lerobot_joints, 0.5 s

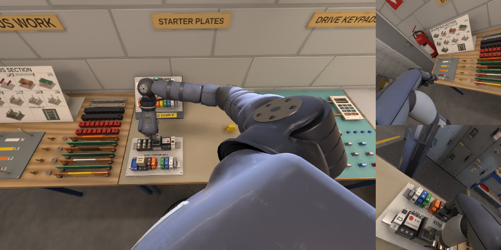R joints 41 36 -53 85 89 -94 -96, 438 -171 121, 0 0 -100, -69 73 0, 9, tips 15 30 124, 16 63 126, 7 45 63, -10 43 56, -22 41 51. L joints 43 60 -11 118 62 -101 30, 495 359 431, 0 0 -100, -100 0 0, 96, tips 15 12 123, 21 -106 124, 4 -106 125, -13 -107 122, -28 -104 102. Torso joints 910. Base. Head -44 57. Camera 100 -48 727, 39 -37 -84, -69 -72 0
{"right_j1.pos": 41.3, "right_j2.pos": 36.2, "right_j3.pos": -53.0, "right_j4.pos": 85.1, "right_j5.pos": 89.2, "right_j6.pos": -94.0, "right_j7.pos": -96.0, "right_grip.pos": 10, "right_thumb_x.pos": 15.2, "right_thumb_y.pos": 29.6, "right_thumb_z.pos": 124.4, "right_index_x.pos": 15.8, "right_index_y.pos": 62.9, "right_index_z.pos": 125.5, "right_middle_x.pos": 6.8, "right_middle_y.pos": 45.3, "right_middle_z.pos": 62.6, "right_ring_x.pos": -10.0, "right_ring_y.pos": 43.3, "right_ring_z.pos": 55.6, "right_little_x.pos": -21.8, "right_little_y.pos": 41.4, "right_little_z.pos": 51.1, "left_j1.pos": 43.3, "left_j2.pos": 60.1, "left_j3.pos": -10.6, "left_j4.pos": 117.7, "left_j5.pos": 61.9, "left_j6.pos": -100.8, "left_j7.pos": 29.6, "left_grip.pos": 100, "left_thumb_x.pos": 15.0, "left_thumb_y.pos": 12.0, "left_thumb_z.pos": 123.1, "left_index_x.pos": 21.1, "left_index_y.pos": -105.6, "left_index_z.pos": 124.2, "left_middle_x.pos": 4.0, "left_middle_y.pos": -106.2, "left_middle_z.pos": 125.3, "left_ring_x.pos": -12.6, "left_ring_y.pos": -106.9, "left_ring_z.pos": 121.5, "left_little_x.pos": -28.1, "left_little_y.pos": -104.4, "left_little_z.pos": 102.2, "t1.pos": 910.0, "forward.pos": 0.0, "left.pos": 0.0, "turn_left.pos": 0.0, "pan.pos": -44.0, "tilt.pos": 57.5}

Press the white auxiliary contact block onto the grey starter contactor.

{"right_j1.pos": 42.1, "right_j2.pos": 34.1, "right_j3.pos": -54.6, "right_j4.pos": 83.7, "right_j5.pos": 88.3, "right_j6.pos": -95.5, "right_j7.pos": -99.0, "right_grip.pos": 0, "right_thumb_x.pos": 17.1, "right_thumb_y.pos": 47.3, "right_thumb_z.pos": 119.3, "right_index_x.pos": 18.2, "right_index_y.pos": 45.3, "right_index_z.pos": 119.1, "right_middle_x.pos": 6.8, "right_middle_y.pos": 45.0, "right_middle_z.pos": 62.6, "right_ring_x.pos": -10.3, "right_ring_y.pos": 42.7, "right_ring_z.pos": 55.8, "right_little_x.pos": -21.4, "right_little_y.pos": 41.4, "right_little_z.pos": 51.2, "left_j1.pos": 43.2, "left_j2.pos": 60.1, "left_j3.pos": -10.5, "left_j4.pos": 117.7, "left_j5.pos": 62.0, "left_j6.pos": -100.8, "left_j7.pos": 29.6, "left_grip.pos": 100, "left_thumb_x.pos": 15.0, "left_thumb_y.pos": 12.0, "left_thumb_z.pos": 123.1, "left_index_x.pos": 21.1, "left_index_y.pos": -105.6, "left_index_z.pos": 124.2, "left_middle_x.pos": 4.0, "left_middle_y.pos": -106.2, "left_middle_z.pos": 125.3, "left_ring_x.pos": -12.6, "left_ring_y.pos": -106.9, "left_ring_z.pos": 121.5, "left_little_x.pos": -28.1, "left_little_y.pos": -104.4, "left_little_z.pos": 102.2, "t1.pos": 910.0, "forward.pos": 0.0, "left.pos": 0.0, "turn_left.pos": 0.0, "pan.pos": -44.0, "tilt.pos": 57.5}
